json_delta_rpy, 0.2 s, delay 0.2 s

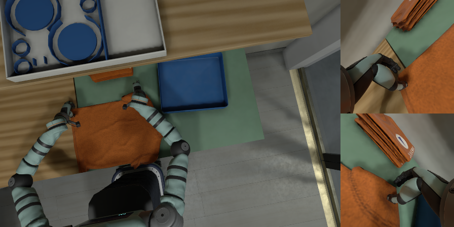R 669 -176 23, 0 0 -100, 100 -1 0, 33, tips 13 17 104, 18 62 105, 4 63 105. L 624 184 24, 0 0 -100, -100 0 0, 34, tips 13 -16 104, 17 -62 105, 4 -63 105. Base. Camera 382 -298 1244, 11 -2 -99, -18 -98 0

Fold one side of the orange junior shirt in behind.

{"right": {"grip": 0.42}, "left": {"position": {"x": 0.5, "y": 0.1, "z": 0.3}}}
